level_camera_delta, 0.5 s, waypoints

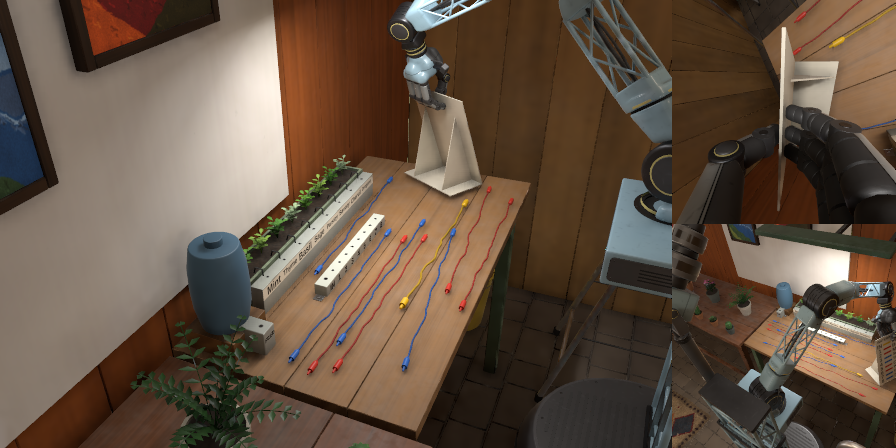R 282 659 1830, 38 89 25, -73 46 -50, 0, tips 0 -12 176, 30 9 178, 0 10 177, -30 10 178. Base. Camera 1750, -2 51 86, 100 3 0

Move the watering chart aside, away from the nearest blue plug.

R500506500500500500500t500514494i500492497m500494498r500492497 B500500500
